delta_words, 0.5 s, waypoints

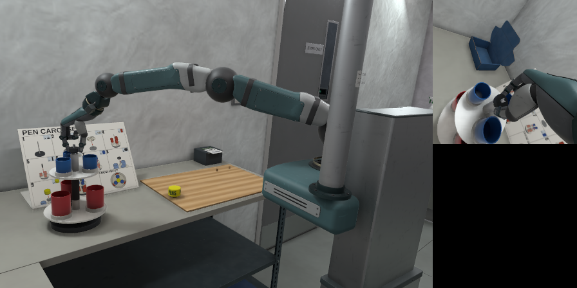R -437 305 1075, 0 100 0, -97 0 23, 15, tips 14 26 124, 17 67 125, 6 44 70. Camera 564, 2 24 97, 100 -7 0

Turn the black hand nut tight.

R up 1 tipaway 0 open 8t497496500i503506500m500500499
